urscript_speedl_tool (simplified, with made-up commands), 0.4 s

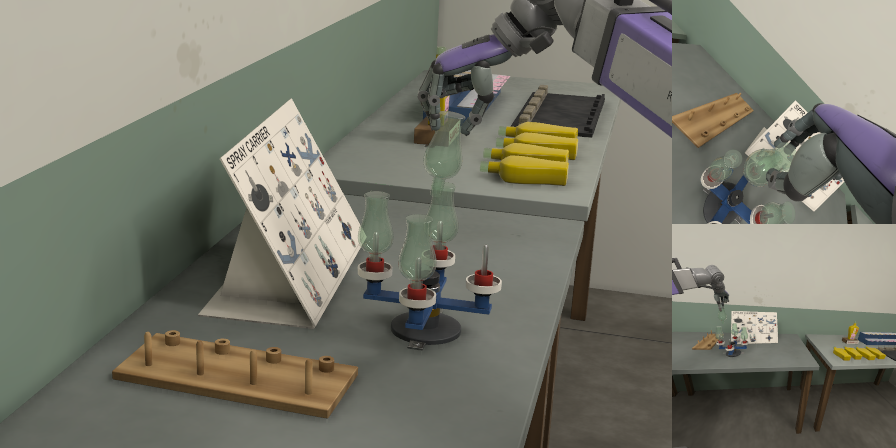R 167 373 1505, -14 99 5, -98 -14 13, 28, tips 15 23 122, 24 65 123, 6 67 123, -8 29 64, -17 31 56. Base. Camera 720, 1 33 94, 100 -2 0

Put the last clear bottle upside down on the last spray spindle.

speedl(in_tool([-0.062, -0.167, 0.076, -0.05, -0.02, 0.00]), a=5)
rq_move(219)
set_thumb([0.000, 0.000, 0.000])
set_index([0.000, 0.000, 0.000])
set_middle([0.000, 0.000, 0.000])
set_ring([0.000, 0.000, 0.000])
set_little([0.000, 0.000, 0.000])
set_base([0.000, 0.000, 0.000])
